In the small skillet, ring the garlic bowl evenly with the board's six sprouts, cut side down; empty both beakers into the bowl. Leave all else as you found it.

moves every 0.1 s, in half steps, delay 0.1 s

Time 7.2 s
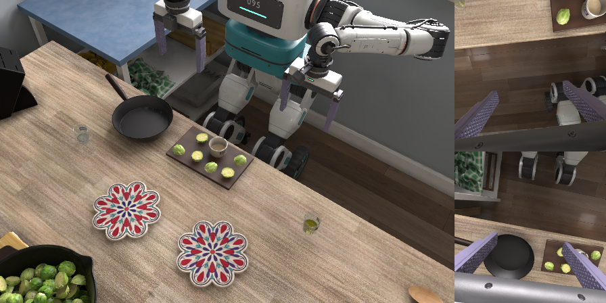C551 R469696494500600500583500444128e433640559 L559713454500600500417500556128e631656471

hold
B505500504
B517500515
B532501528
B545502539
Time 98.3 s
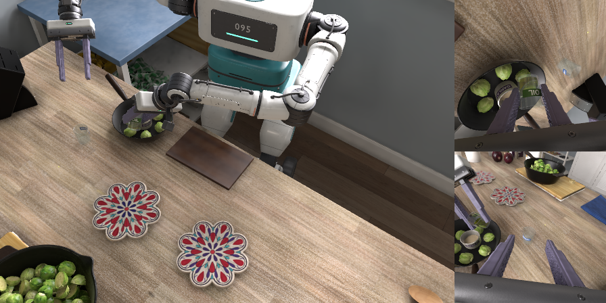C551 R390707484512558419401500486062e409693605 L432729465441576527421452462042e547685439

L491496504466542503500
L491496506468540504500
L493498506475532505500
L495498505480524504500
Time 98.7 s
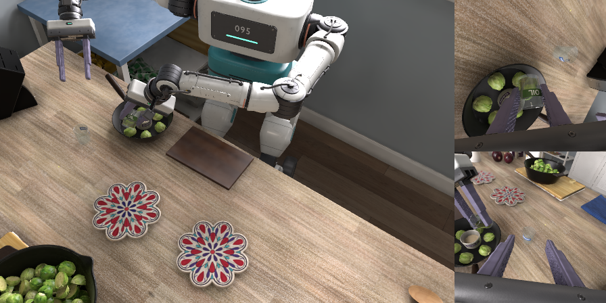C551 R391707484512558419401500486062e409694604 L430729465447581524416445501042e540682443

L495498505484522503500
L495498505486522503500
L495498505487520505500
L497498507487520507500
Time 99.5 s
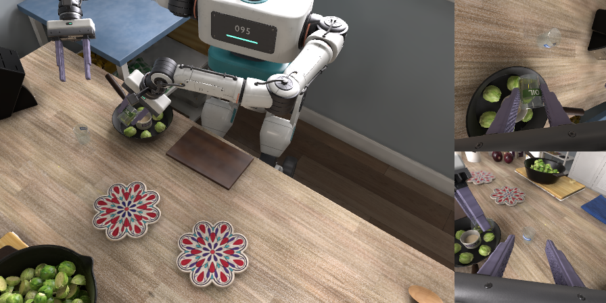C551 R390707484512558419401500486062e409694604 L428728468449583522428444541042e537681444

L497498507490518512500
L498498509490520512500
L500502508490520512500
L499500506491518514500
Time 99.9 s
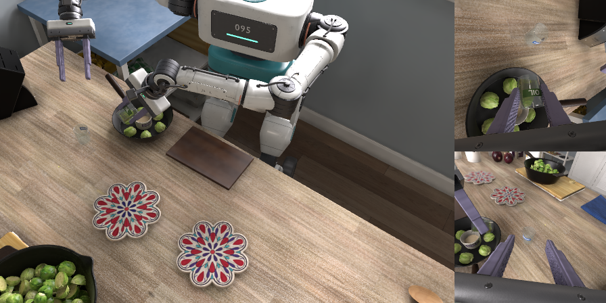C551 R390707484512557419401500486062e409693604 L427728470445580524440442556042e539682443

L500498508491518516500
L500498508491518516500
L499498506491516516500
L501498506491516516500
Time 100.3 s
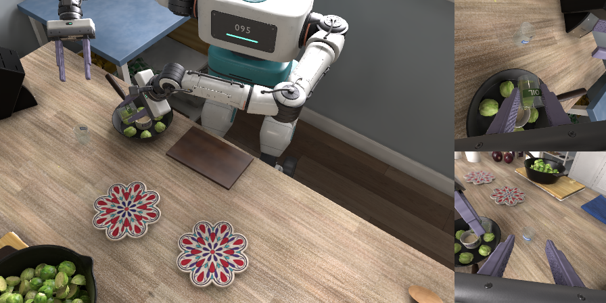C551 R390707484512558419401500486062e409693604 L427728471440575527456441567042e542686442

L501498506491516518500
L501496506492514520500
L504498507492514520500
L503498505492514520500
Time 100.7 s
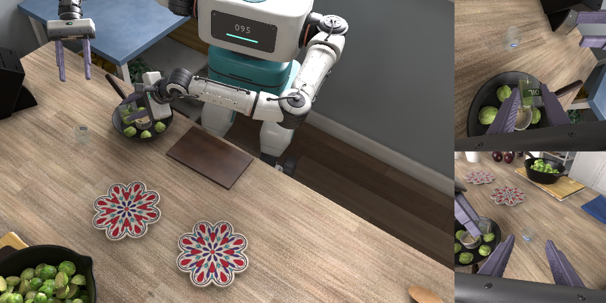C551 R390707484512558419401500486062e409693604 L427727473433568529472441576042e546690440

L505498505493514524500
L506498507493514528500
L507496507492514532500
L509494506491514535500
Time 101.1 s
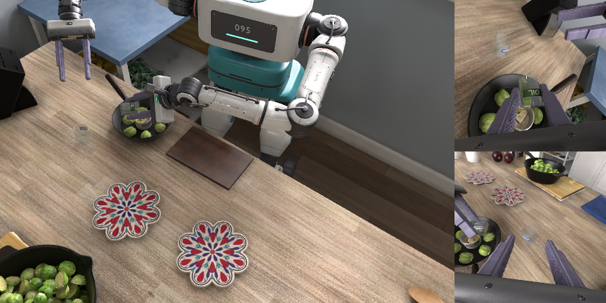C551 R390707484512557419401500486062e409693604 L428727474425557533492442581042e552698439

L509494504491512536500e544550505
L509494504493510538500e541554510
L507494503496508529500e531548512
L504496501496504519500
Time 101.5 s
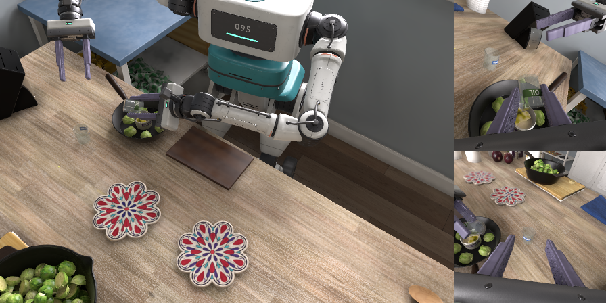C551 R390707484512557419401500486062e409692604 L430726475415537537515448584042e562709440

L502496502498502511500
hold
hold
hold
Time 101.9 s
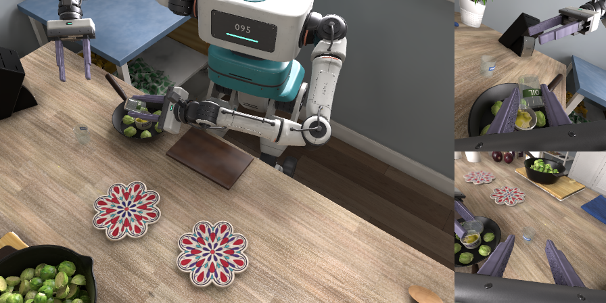C551 R390707484512558419401500486062e409693604 L431725476413530539521451585042e564714441

hold
hold
hold
hold
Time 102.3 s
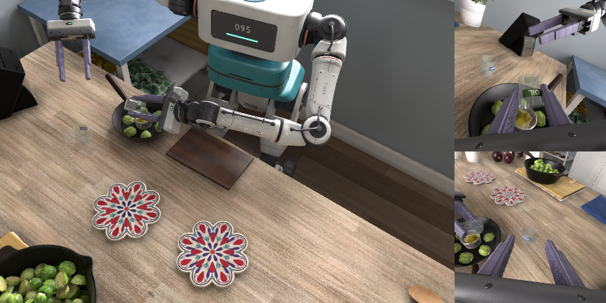C551 R390707484512558419401500486062e409693604 L431725475413530539521451585042e564714441

hold
hold
hold
hold
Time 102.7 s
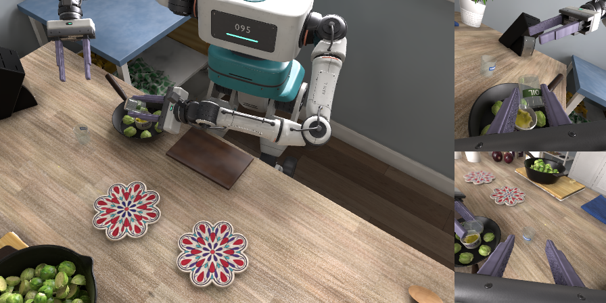C551 R390707484512558419401500486062e409693604 L431725475413530539521451585042e564714441

hold
hold
hold
L496500499502496487500
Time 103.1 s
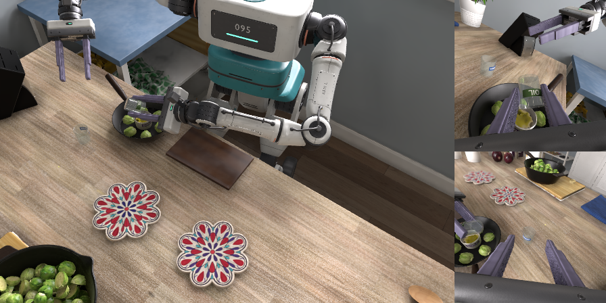C551 R390707484512558419401500486062e409693604 L431725475413530539521451585042e564714441

L491502498506492470500
L486502493514482448500
L485504487519472433500
L488502482526460427500
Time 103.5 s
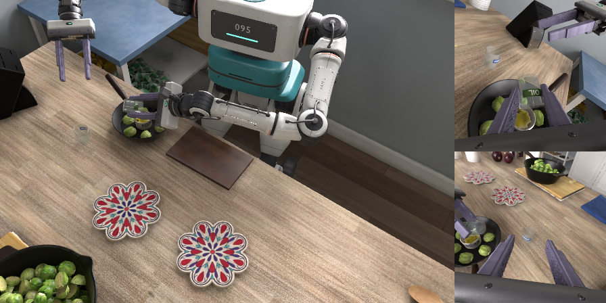C551 R391707484512558419401500486062e409693604 L429726475419546535504444583042e558703439

L494502479535448430500
L501500475543438440500
L507500474547430452500e464456515
R500500500 L510498478552428463500e487470505
